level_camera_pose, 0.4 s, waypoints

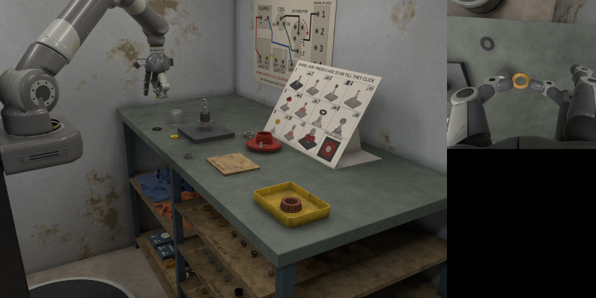R -269 375 1667, 0 100 1, -46 0 89, 27, tips 0 -28 159, 30 102 173, 0 23 160, -30 103 173. Base. Camera 484, 0 35 94, 100 1 0
R433594667500600501454500589027t500500500i500500500m500500500r500500500 B500500500

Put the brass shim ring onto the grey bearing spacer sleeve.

R448582651500600499454501589013t500515492i500496503m500478488r500496501
